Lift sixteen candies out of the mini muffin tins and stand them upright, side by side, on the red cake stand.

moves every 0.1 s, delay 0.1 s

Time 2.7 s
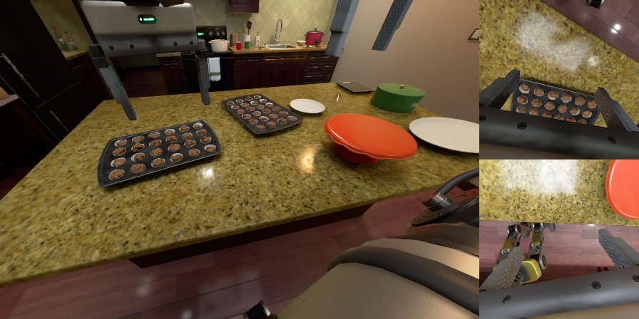C542 R549509326500600500588500547110e596475275 L472528313500600500412500453110e424492262 E472542

hold
R500497500 L500497500
R500490500e500491500 L500490500e500491500
R500484500e501483500 L500484500e500483500
R500483500e501481500 L500483500e499481500
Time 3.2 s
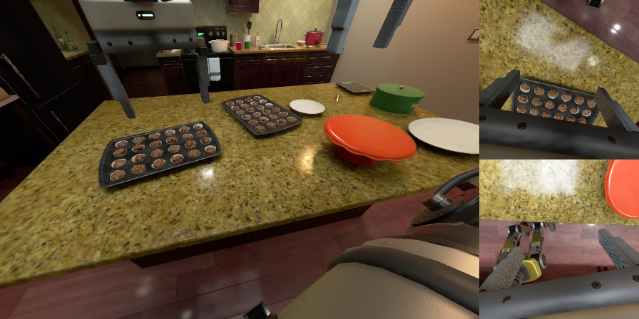C542 R549508326500600500588500547110e595476275 L472527313500600500412500453110e425493262 E472542

R500488500e501486500 L500487500e499486500
R500494500
hold
hold
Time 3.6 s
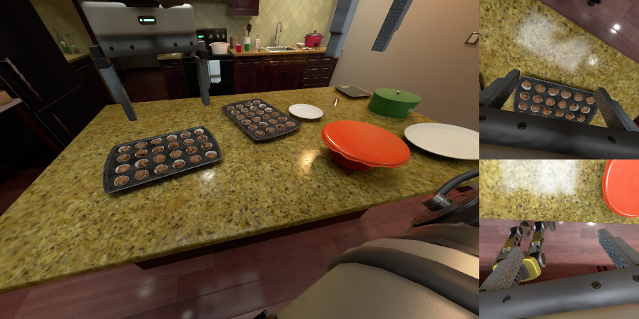C542 R549509326500600500588500547110e596475275 L472528313500600500412500453110e424492262 E472542

hold
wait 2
B500500495
B500500487
B500500479
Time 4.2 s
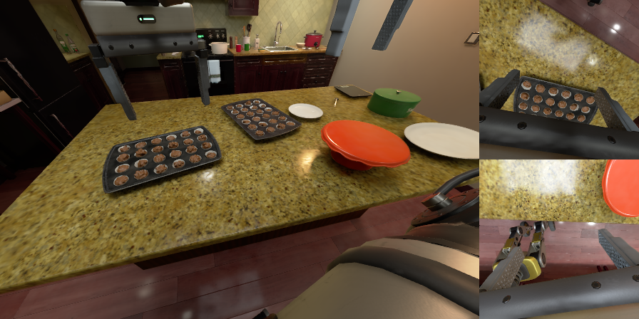C542 R549509326500600500588500547110e596475275 L472528313500600500412500453110e424492262 E472542

L501500500 B500500471
R501500500 L501500500 B501500464
B501500456
B500500449
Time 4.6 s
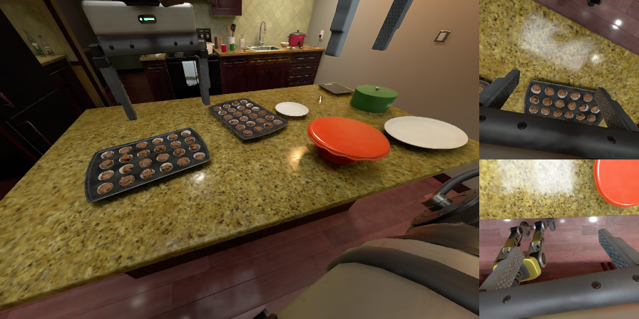C542 R549509326500600500588500547110e596475275 L472528313500600500412500453110e424492262 E472542

L501500500 B500500443
R501500499 B501500438
B501500432
B501500428
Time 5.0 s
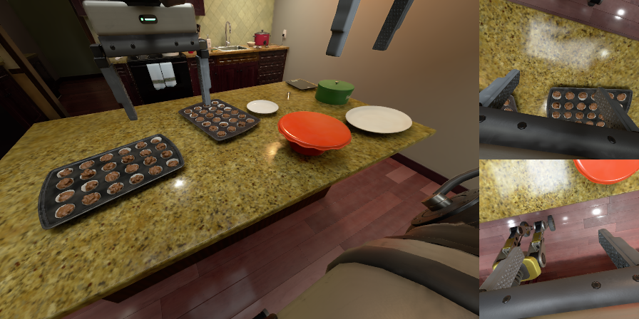C542 R549509326500600500588500547110e596475275 L472528313500600500412500453110e425492262 E472542

B501500425
B501500422
B500500420
B500500419
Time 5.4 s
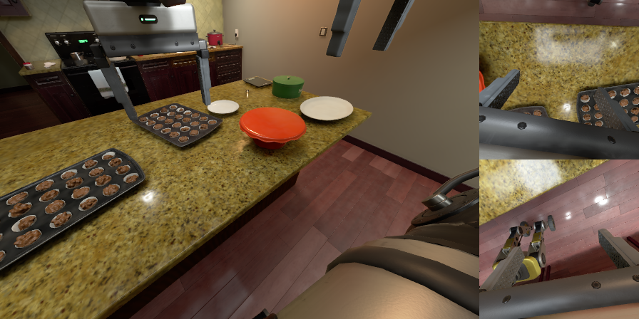C542 R549509326500600500588500547110e596475275 L472528313500600500412500453110e425492262 E472542

R501500499 B501500419
B501500419
B501500421
B501500423
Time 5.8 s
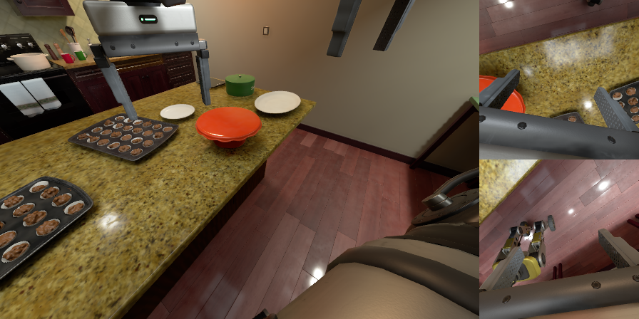C542 R549509326500600500588500547110e596475275 L472528313500600500412500453110e425492262 E472542

B501500426
B501500430
B500500435
B500500441
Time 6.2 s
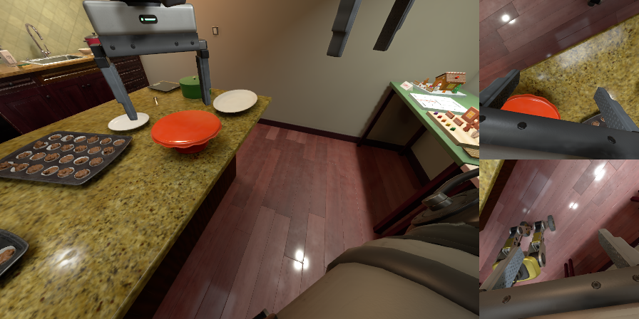C542 R549509326500600500588500547110e596475275 L472528313500600500412500453110e425492262 E472542

B501500447
R499500500 B501500453
B500500460
R499500500 B500500468
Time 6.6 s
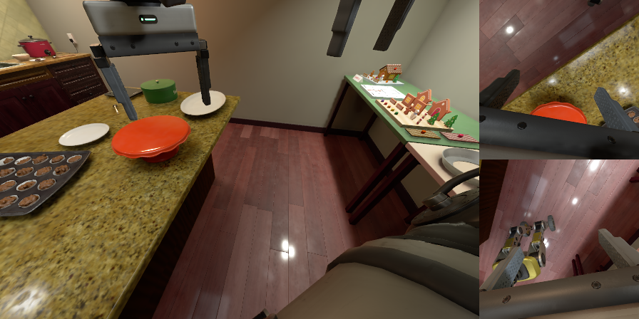C542 R549509326500600500588500547110e596475275 L472528313500600500412500453110e425492262 E472542

B500500476
L499500500 B500500483
R499500501 L498500500 B500500491
B505500497
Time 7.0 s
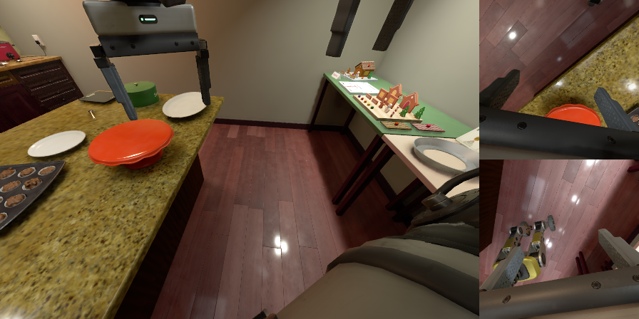C542 R549509326500600500588500547110e596475275 L472528313500600500412500453110e425492262 E472542

B516500497
B530499492
B543499488
R499501503 B552499485
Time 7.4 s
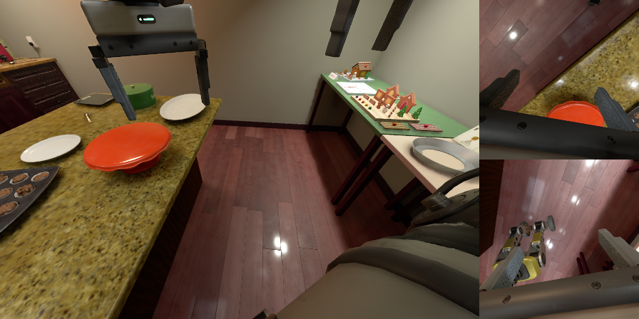C542 R549509326500600500588500547110e596475276 L472528313500600500412500453110e424492262 E472542

B557499483
B557499483
B553500485
B546500487
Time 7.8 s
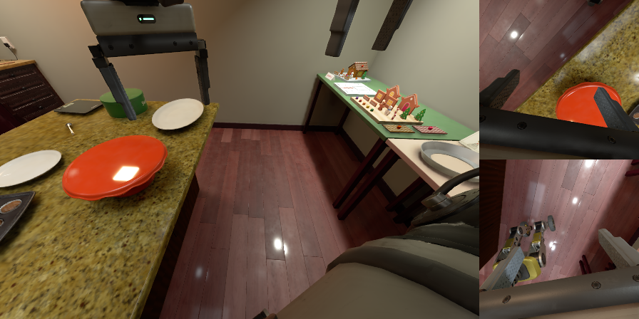C542 R549509326500600500588500547110e596475275 L472528313500600500412500453110e424492262 E472542

B535500490
B520500494
B506500498
hold
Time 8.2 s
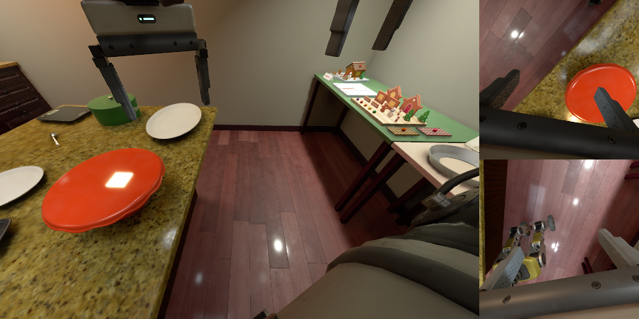C542 R549509326500600500588500547110e596475275 L472528313500600499412500453110e425492261 E472542

hold
hold
hold
hold
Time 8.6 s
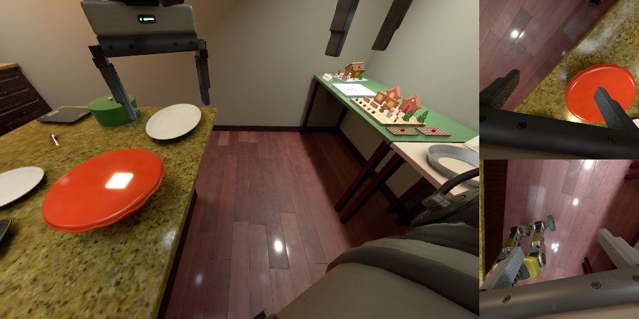C542 R549509326500600500588500547110e596475275 L472528313500600500412500453110e424492262 E472542

hold
E503500
E519498
E546496
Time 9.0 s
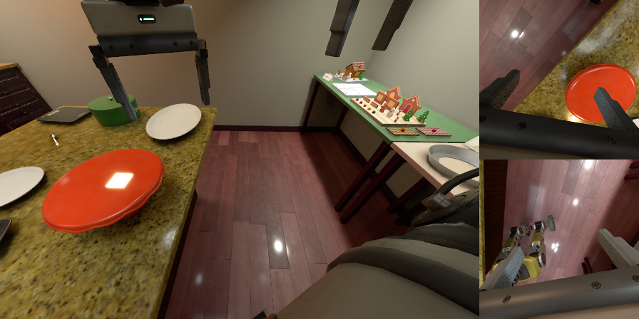C542 R549509326500600500588500547110e596475275 L472528313500600500412500453110e424492262 E472542

E578493
E608491
E632489
E647487
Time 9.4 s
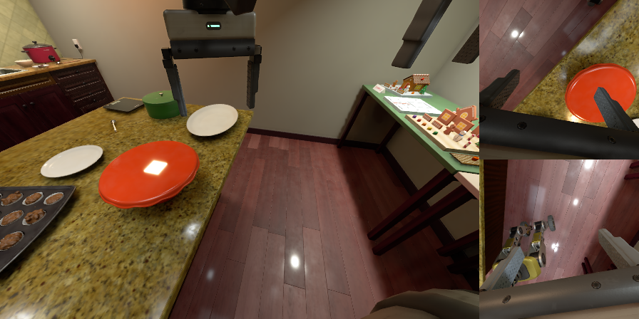C540 R575510308500600500598500520110e605476246 L497529317500600500402500479110e437492282 E488541

E652487
E647487
E632488
E608490
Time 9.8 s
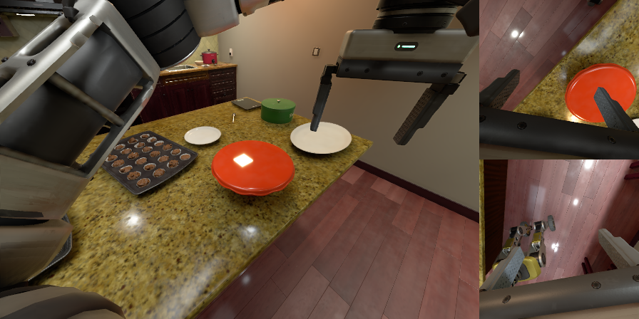C537 R609511246500600500590500457110e596477178 L553530301500600500410500543110e483494308 E526538

E576493
E543497
hold
hold
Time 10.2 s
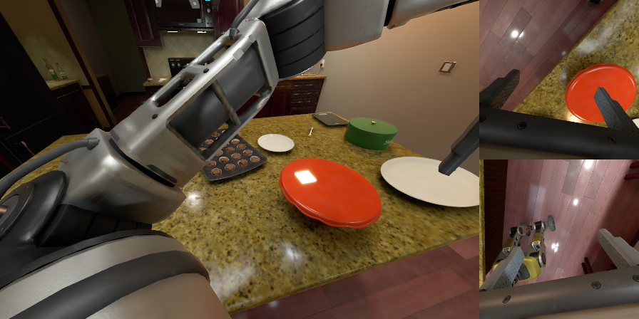C535 R608512203500600500567500426110e571478145 L577531275500600500433500574110e516494308 E548535

hold
hold
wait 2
L495502508500496500460
L490504517500490500460
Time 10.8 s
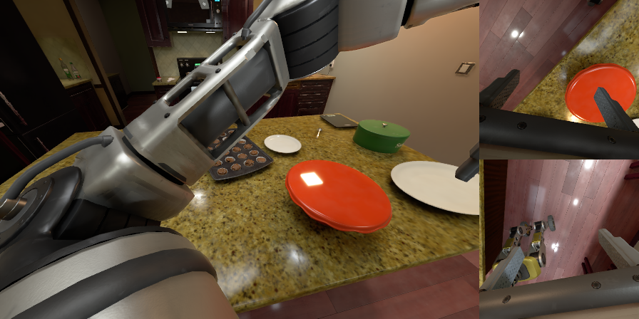C535 R608512201500600500565500424110e569478144 L578531273500600500434500576110e518494308 E549535

L484506527500483500460
L480508534500477500480
L478509537500472500500
L478510537500468500500
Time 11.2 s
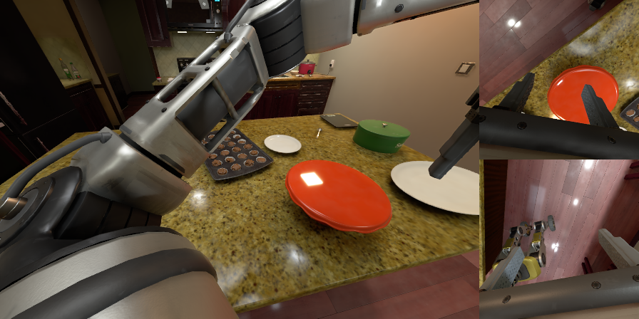C535 R608512201500600500565500424110e569478144 L572533284500600500418500558070e510495317 E549535

L479510536500467500500e470501521
L481509534500467500500e471500517
L482508531500468500500e474501515
L482508530500468500500e476502513
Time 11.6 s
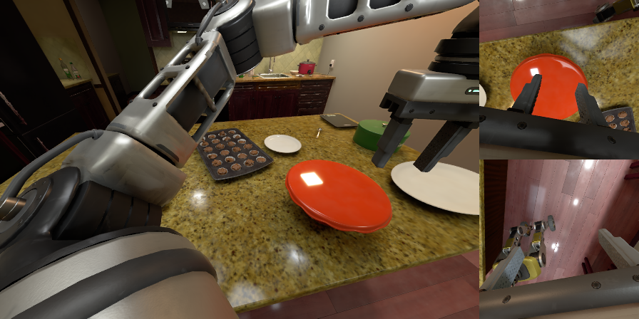C535 R608512201500600500565500424110e569478144 L563537299500600500401500512050e497496327 E549535

L483509529500467500500e476502511
L484509528500467500500
L484508527500467500500
L484509527500467500500
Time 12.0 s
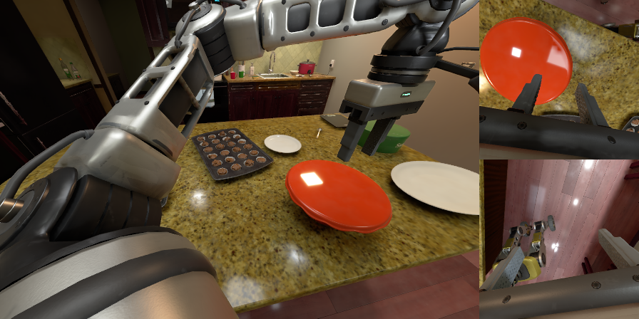C535 R608512201500600500565500424110e569478144 L555541312501600500407500462050e486497332 E549535

L485509526500468500500
L485509526500468500500
L485510526500467501500e482502504
L485510526500467500500
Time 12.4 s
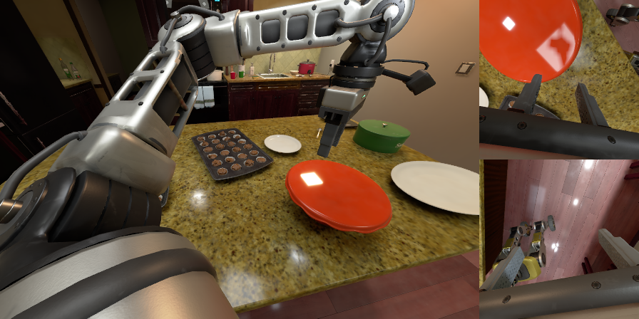C535 R608512201500600500565500424110e569478144 L548546324501600500437500423050e477500336 E549535

L486509525500468500500
L485510525500468500500
L485511526500467500500
L485512526500467500500
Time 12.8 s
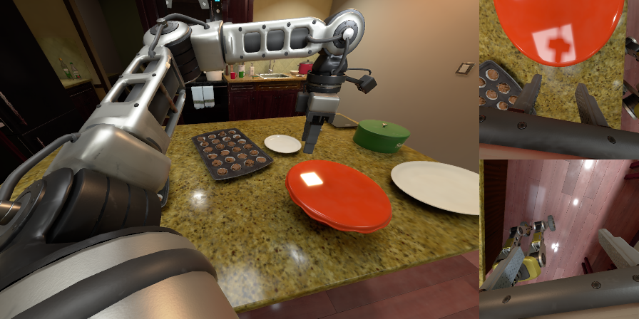C535 R608512201500600500565500424110e569478144 L542550335500600500482500402050e469502337 E549535

L485512525500467500500e486505502
L485512526500468500500e487503501
L485513526500468500500
L484514527500467501500
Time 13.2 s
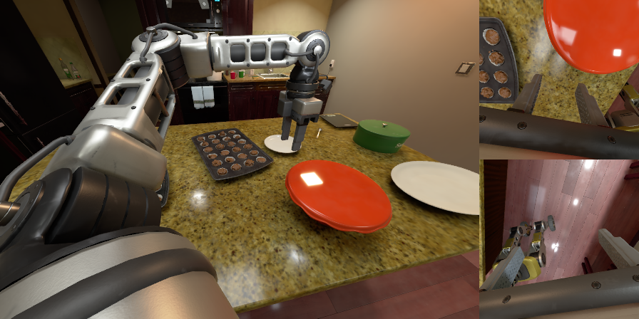C535 R608512201500600500565500424110e569478144 L535555347501600500532499405050e463504338 E549535

L484515527501467501500
L484516528501468500500
L483519528500468500500
L482521529500467500500
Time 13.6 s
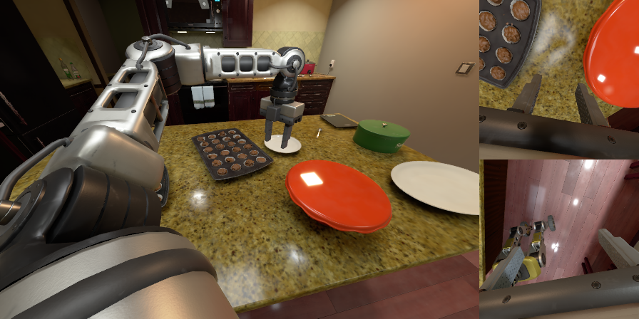C535 R608512201500600500565500424110e569478144 L528562359500600500574500432050e458508339 E549535

L481523531500467500500
L481526533500468500500
L481531533501470500500
L480535532501473500500
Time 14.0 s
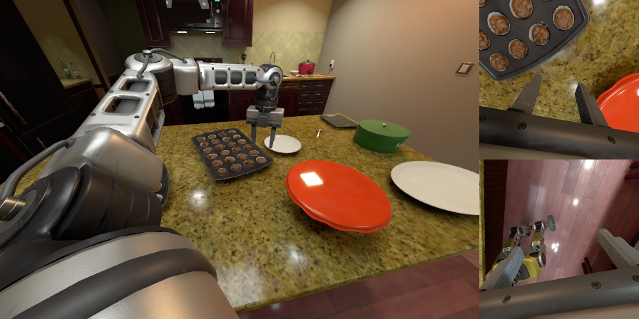C535 R608512201500600500565500424110e569478144 L520572373500600499597500476050e455513341 E549535

L483534527500484500500
L487531521500494500500
L492524515
L495516509
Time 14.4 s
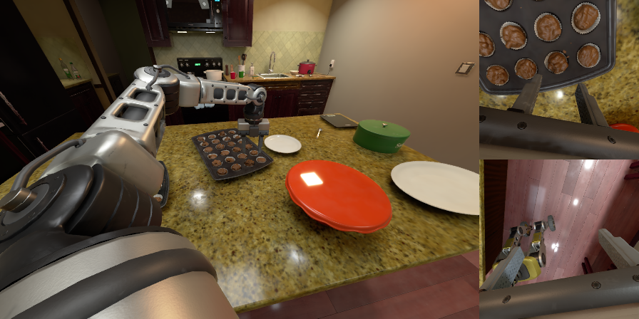C535 R608512201500600500565500424110e569478144 L512587385500600499600500503050e456519342 E549535

L498507504
hold
hold
hold
hold
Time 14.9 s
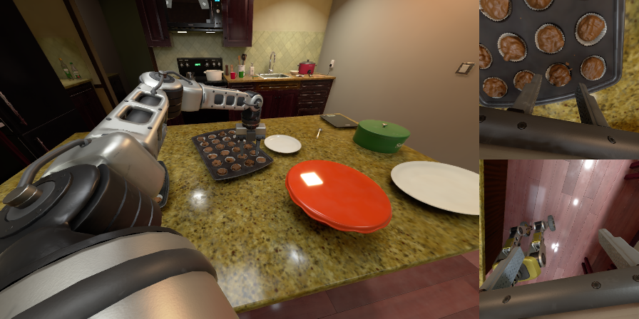C535 R608512201500600500565500424110e569478144 L511591387500600500600500503050e456521342 E549535

L500516498
L499531497
L499528498
L500515500
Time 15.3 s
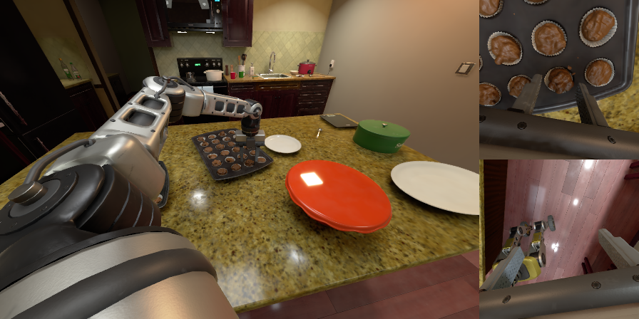C535 R608512201500600500565500424110e569478144 L510600386500600500600500503050e457524343 E549535

L500506500
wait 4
L500501500
L500502500
L500503500
hold
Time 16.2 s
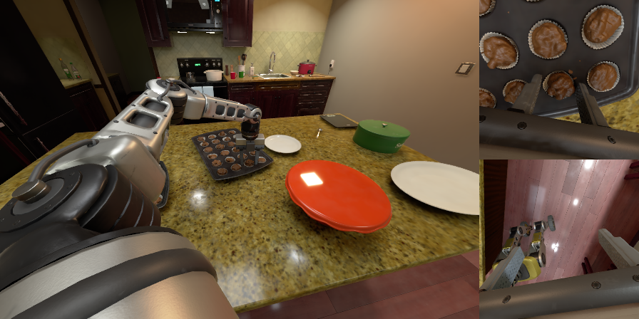C535 R608512201500600500565500424110e569478144 L511602387500600500600500503050e457525343 E549535

hold
L500502500500500500497
hold
L500501500500500500497
L500501500500500500497
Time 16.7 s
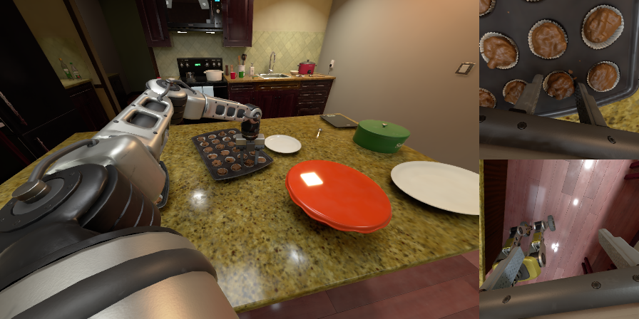C535 R608512201500600500565500424110e569478144 L511602387500600500600500503046e457525343 E549535

L500501500500500500497
L500501500500500500497
hold
L500501500500500500497
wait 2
L500494500
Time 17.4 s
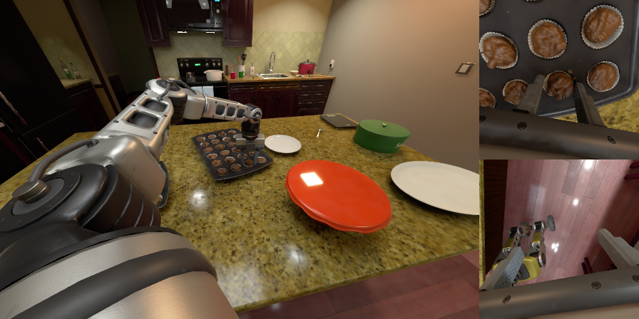C535 R608512201500600500565500424110e569478144 L511602386500600500600500503043e457525343 E549535

L500485500
L502472499
L506463495
L516460486500501500500
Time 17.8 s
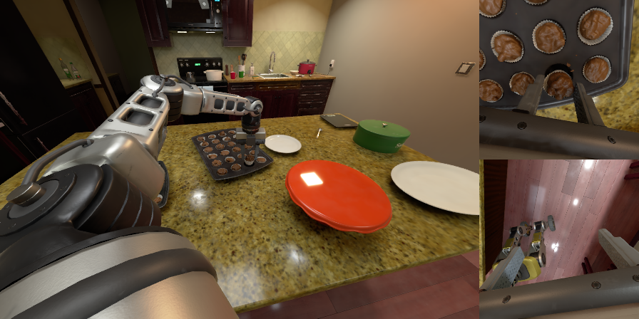C535 R608512201500600500565500424110e569478144 L511594386500600500600500503043e456523342 E549535

L526461478500502500500
L532464473500503500500
L534468470500504500500e517482498
L535473468500504500500e521481497
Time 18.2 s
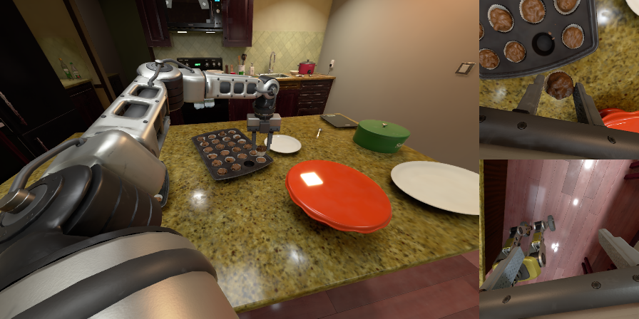C535 R608512201500600500565500424110e569478144 L525575374500600500600500498043e460514341 E549535

L537476468500505500500
L539479467499505500500
L540483466499505500500
L540488465500505500500
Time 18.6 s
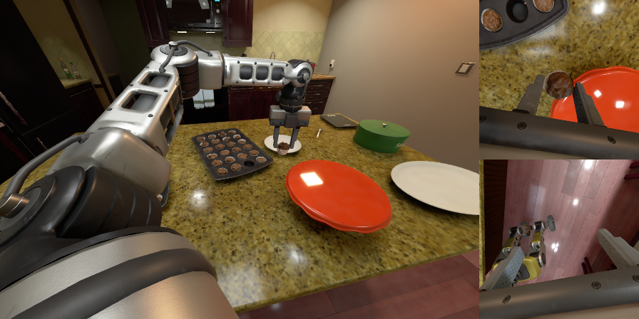C535 R608512201500600500565500424110e569478144 L539567361500600500600500492043e469509340 E549535

L540491464500505500500
L541493464500505500500
L542496464500505500500
L542498464500505500500e539496485
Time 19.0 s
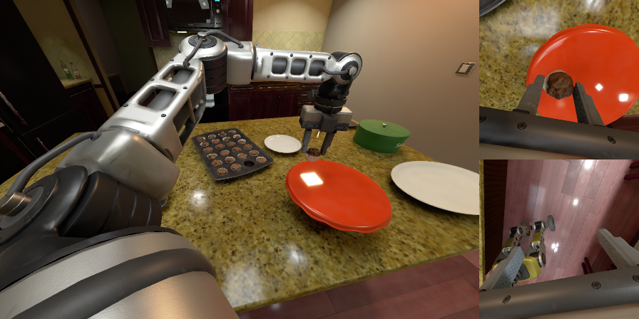C535 R608512201500600500565500424110e569478144 L557563346500600500599501484043e484506337 E549535

L541500464500505499500e539497483
L541503464500504499500e539500480
L541507464500503500500
L540514465
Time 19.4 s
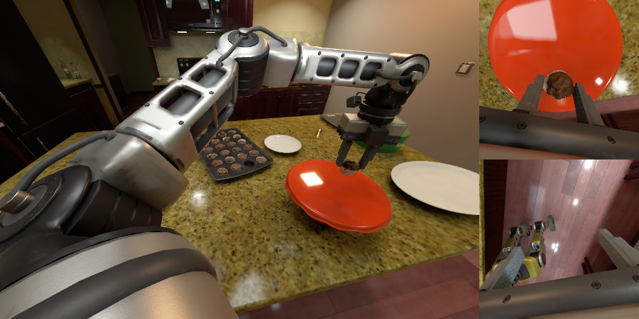C535 R608512201500600500565500424110e569478144 L576563330500600501597500477043e501505329 E549535

L536520468
L526525477
L516526487
L507521495
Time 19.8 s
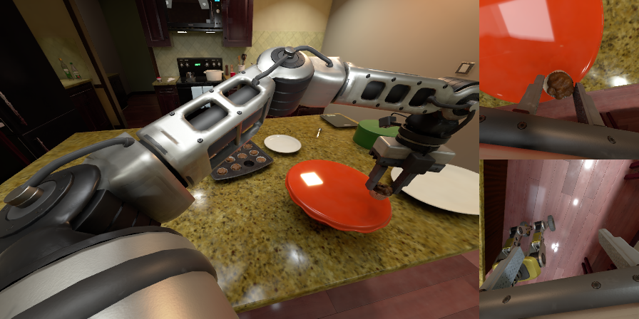C535 R608512201500600500565500424110e569478144 L589573318499600501597501477043e517511320 E549535

L503513499
hold
L500501500
hold
hold
